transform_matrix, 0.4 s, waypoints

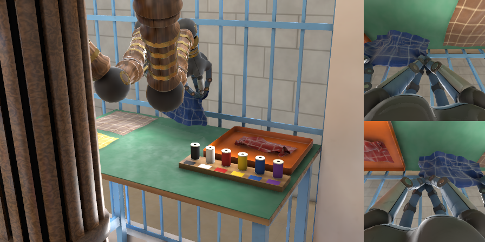R 773 46 168, 37 1 -93, 64 72 26, 2, tips 0 -9 179, 13 2 181, 0 13 181, -10 0 181. L 771 222 168, 38 1 -92, -66 70 -27, 0, tips 0 8 183, 10 1 184, -1 -10 184, -10 0 182. Base. Camera -643 -750 618, 80 50 -33, 52 -85 -2
right matrix: -0.668 0.645 0.372 0.773 0.696 0.718 0.006 0.046 -0.264 0.263 -0.928 0.168; gripper: 0.002; thumb: 0.000 -0.009 0.179; index: 0.013 0.002 0.181; middle: 0.000 0.013 0.181; ring: -0.010 0.000 0.181
left matrix: -0.647 -0.661 0.380 0.771 -0.714 0.701 0.005 0.222 -0.270 -0.268 -0.925 0.168; gripper: 0.000; thumb: 0.000 0.008 0.183; index: 0.010 0.001 0.184; middle: -0.001 -0.010 0.184; ring: -0.010 0.000 0.182
base: 0.000 0.000 0.000

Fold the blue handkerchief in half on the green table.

right matrix: -0.667 0.645 0.373 0.772 0.696 0.718 0.006 0.046 -0.263 0.264 -0.928 0.168; gripper: 0.000; thumb: 0.000 0.018 0.161; index: -0.028 0.000 0.150; middle: 0.000 -0.027 0.151; ring: 0.028 0.000 0.150
left thumb: 0.000 -0.026 0.161; index: -0.039 0.000 0.150; middle: 0.000 0.036 0.150; ring: 0.032 0.000 0.149
